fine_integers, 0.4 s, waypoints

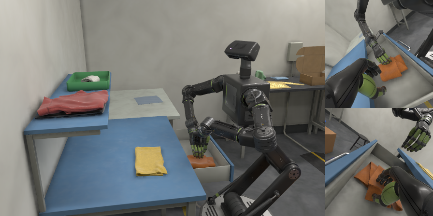R 264 -34 718, -6 26 -96, 2 96 26, 35, tips 15 22 125, 21 72 126, 4 72 125, -13 73 122, -27 75 109. L 303 151 866, 0 -9 -100, 0 100 -9, 41, tips 15 -19 124, 21 -75 126, 4 -75 126, -13 -76 121, -27 -77 110. Base. Camera 725 1529 1574, -13 -94 -31, -99 15 -1
26423,-3385,71831,-265,-30556,-4096,3535,1482,2173,12464,2127,7203,12555,413,7213,12497,-1264,7285,12153,-2749,7503,10906,30274,15051,86580,3,31339,-1410,4109,1476,-1905,12444,2111,-7483,12594,380,-7544,12550,-1291,-7573,12128,-2736,-7732,10951,0,0,0

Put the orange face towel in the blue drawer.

26223,-3453,71961,-135,-30674,-2600,3849,1476,1888,12467,2118,7477,12542,412,7479,12499,-1264,7501,12153,-2750,7719,10906,30283,15051,86580,5,31336,-1407,4131,1489,-1879,12446,2108,-7490,12592,383,-7552,12547,-1288,-7582,12125,-2732,-7751,10950,-10,5,0
